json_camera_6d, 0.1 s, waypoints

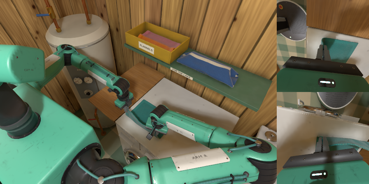R 95 233 881, -1 63 78, -94 -28 21, 3. L -74 111 989, 8 67 74, 65 -59 47, 3. Base. Camera 899, -3 -66 -75
{"right": {"position": [0.095, 0.233, 0.881], "rotation": [-0.350, 0.726, -0.592, -0.937, -0.281, 0.209], "gripper": 0.003}, "left": {"position": [-0.074, 0.111, 0.989], "rotation": [-0.754, -0.441, 0.487, 0.652, -0.594, 0.472], "gripper": 0.003}, "base": [0.000, 0.000, 0.000]}

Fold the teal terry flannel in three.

{"right": {"position": [0.096, 0.234, 0.882], "rotation": [-0.350, 0.729, -0.588, -0.937, -0.280, 0.209], "gripper": 0.000}, "left": {"position": [-0.073, 0.111, 0.991], "rotation": [-0.754, -0.442, 0.486, 0.652, -0.597, 0.467], "gripper": 0.005}, "base": [0.000, 0.000, 0.000]}
